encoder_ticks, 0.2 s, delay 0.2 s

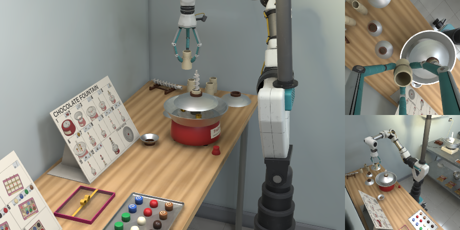R joints -3 136 16 95 -46 89 93, 462 -338 313, 0 0 -100, -21 98 0, 38, tips 0 -24 198, 22 13 199, -22 13 199. Torso joints 271. Base. Camera -122 1843 1078, 26 -87 -42, -96 -29 0
2015,3591,2234,3129,1530,3060,3109,38,0,-24,198,22,13,199,-22,13,199,271,0,0,2048

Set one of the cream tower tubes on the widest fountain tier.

2052,3619,2331,3174,1586,3123,2979,23,0,-6,193,-2,-2,190,2,-1,190,271,0,0,2048
